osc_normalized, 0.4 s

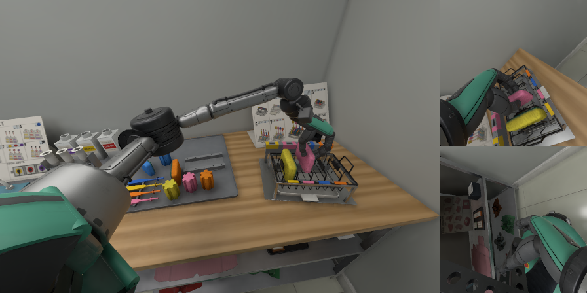R 73 -222 583, 55 83 -9, 57 -45 -69, 96, tips 15 -12 123, 21 106 124, 4 106 125, -13 107 122, -28 104 102. L 588 18 981, 1 2 -100, -43 90 1, 19, tips 14 -29 124, 23 -63 125, 6 -63 125, -10 -42 59, -22 -40 53. Base. Head 32 28. Camera 146 48 1286, 67 47 -58, 52 -85 -8

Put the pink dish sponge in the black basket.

[0.000, 0.000, 0.000, 0.000, 0.000, 0.000, -1.00, 0.000, 0.000, 0.000, 0.000, 0.000, 0.000, 0.000, 0.000, 0.000, 0.000, 0.000, 0.000, 0.000, 0.000, 0.000, 0.003, -0.001, -0.214, -0.002, -0.009, 0.002, 0.91, 0.000, 0.000, 0.000, 0.000, 0.000, 0.000, 0.000, 0.000, 0.000, 0.000, 0.000, 0.000, 0.000, 0.000, 0.000, 0.000, 0.000, 0.000, 0.000, 0.000]
